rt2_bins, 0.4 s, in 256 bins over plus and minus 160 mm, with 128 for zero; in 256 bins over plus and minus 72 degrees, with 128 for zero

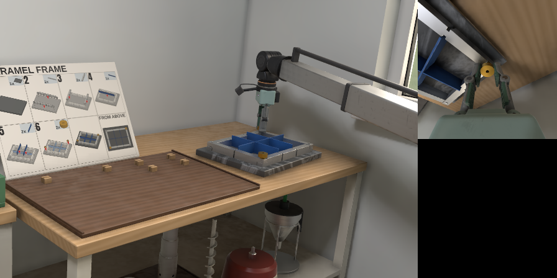R 1054 -280 64, 1 -1 -100, 79 -61 2, 26. Base. Camera -150 1242 521, 67 -70 -26, -70 -70 9

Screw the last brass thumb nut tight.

0 128 128 128 128 128 116 254 128 128 128
